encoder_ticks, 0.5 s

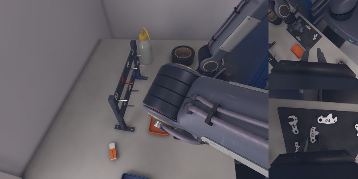R joints 10 26 -17 123 -26 24 -4, 342 -338 14, 1 0 -100, -3 100 0, 38. L joints -42 42 -10 77 17 76 63, 396 -115 240, -31 -33 -89, -54 83 -12, 26. Torso joints 435. Camera 472 96 631, 20 -60 -78, -98 -12 -15
2166,2349,1851,3450,1756,2325,1998,38,1569,2529,1938,2928,2239,2918,2761,26,435

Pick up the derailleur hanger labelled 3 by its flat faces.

2163,2334,1854,3449,1759,2344,1995,0,1575,2531,1941,2926,2249,2918,2762,26,435
